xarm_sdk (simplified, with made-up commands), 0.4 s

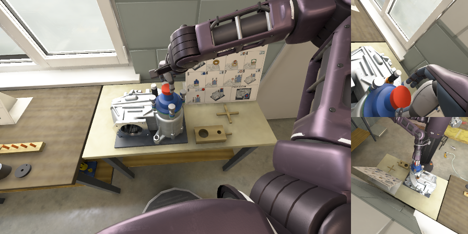R 477 -87 1012, 0 0 -100, 99 17 0, 50, tips 12 8 104, 20 71 105, 6 71 105, -9 34 55, -18 33 49. Base. Head -15 56. Camera 120 -20 1349, 54 -14 -83, -26 -97 0
arm.set_servo_cartesian([476.6, -87.5, 1012.3, -179.9, 0.0, 99.6])
arm.set_gripper_position(532)
arm.move_thumb(12.2, 7.8, 104.4)
arm.move_index(20.2, 70.6, 105.3)
arm.move_middle(5.6, 71.1, 105.4)
arm.move_ring(-8.6, 34.1, 55.2)
arm.move_little(-17.8, 33.4, 49.1)
base.move(0.0, 0.0, 0.0)
head.move(-14.9, 56.0)

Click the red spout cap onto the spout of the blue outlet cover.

arm.set_servo_cartesian([476.4, -87.4, 1012.2, -179.8, 0.0, 99.6])
arm.set_gripper_position(407)
arm.move_thumb(12.7, 15.2, 104.4)
arm.move_index(19.7, 64.5, 105.3)
arm.move_middle(5.5, 64.9, 105.4)
arm.move_ring(-8.7, 33.6, 55.4)
arm.move_little(-17.6, 32.9, 49.7)
base.move(-0.1, 0.0, 0.0)
